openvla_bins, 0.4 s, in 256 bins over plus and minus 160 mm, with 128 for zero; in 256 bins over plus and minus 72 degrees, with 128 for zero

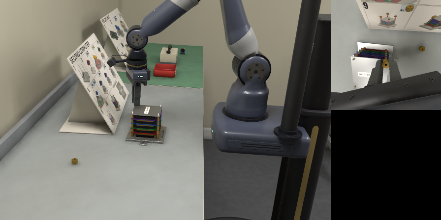R -102 -32 1366, -5 92 38, -30 -38 88, 16. Base. Camera 605, 4 -92 -38

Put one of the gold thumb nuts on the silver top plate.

128 128 128 128 121 125 73 128 128 128
